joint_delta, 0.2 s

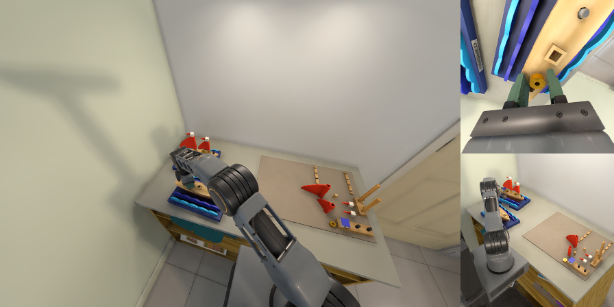R joints -58 57 62 0 61 113, 379 501 908, 0 0 -100, -82 -57 0, 34. Torso joints 526. Base. Camera 18 189 1555, 67 19 -71, 27 -96 0

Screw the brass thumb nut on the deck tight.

R500499503500497205500 B500500500
